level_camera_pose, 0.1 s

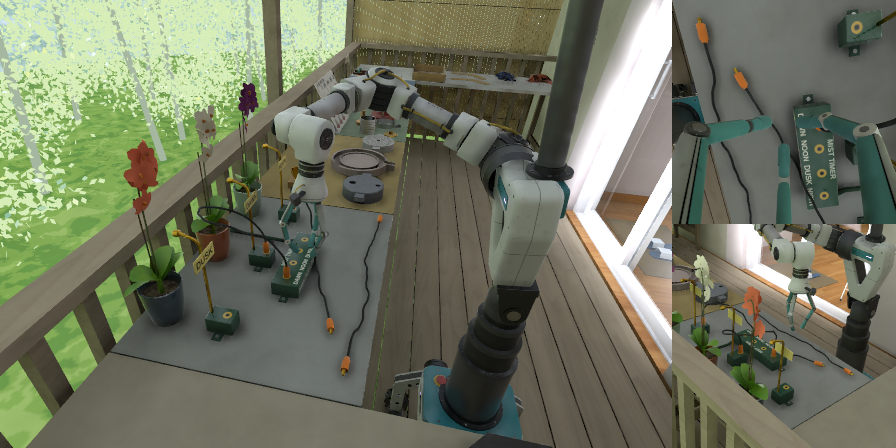R -52 577 779, -5 100 -7, -64 3 77, 34, tips 0 -24 200, 20 12 199, -20 12 200. Base. Camera 757, 2 54 84, 100 -4 0
R487644445495600493436503577034t500500500i500500500m500500500 B500500500

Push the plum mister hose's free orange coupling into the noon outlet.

R491645441506595471448528581034
